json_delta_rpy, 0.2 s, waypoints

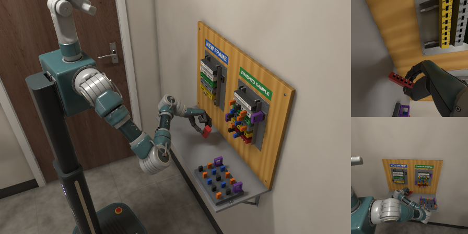R 496 -287 999, 10 -64 -76, 98 -9 20, 16, tips 16 29 124, 24 61 125, 7 61 125, -10 43 56, -22 42 51. Base. Camera -281 -1131 1974, 46 64 -62, 80 -60 -3

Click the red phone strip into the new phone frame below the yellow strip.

{"arm": {"position": {"x": -0.5, "y": 7.7, "z": 5.6}, "rotation": {"roll": -7.3, "pitch": 3.9, "yaw": 5.3}, "grip": 0.01, "thumb": {"thumb_x": 1.0, "thumb_y": 10.5, "thumb_z": -2.9}, "index": {"index_x": -0.5, "index_y": -4.7, "index_z": -1.2}, "middle": {"middle_x": -1.1, "middle_y": -6.0, "middle_z": -2.7}, "ring": {"ring_x": -0.2, "ring_y": 0.2, "ring_z": -0.1}, "little": {"little_x": 0.8, "little_y": -0.8, "little_z": 0.4}}, "base": {"forward": -0.1, "left": 0.0, "turn_left": 0.0}}
